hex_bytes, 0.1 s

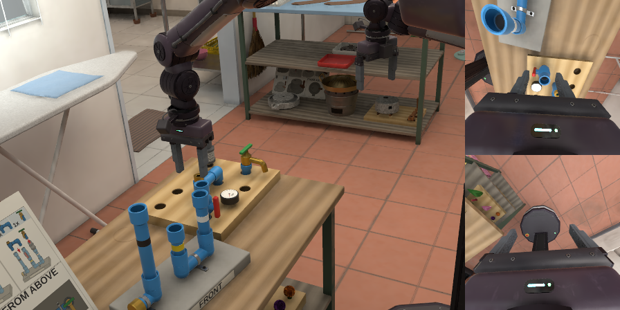R 366 574 1534, 0 100 0, 86 0 51, 110. L -144 597 1122, 0 100 0, -88 0 48, 54. Base. Camera 1588, -4 45 89, 100 8 0

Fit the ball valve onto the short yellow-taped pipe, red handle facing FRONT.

80080080080080080000075381F88F800800800812800800800
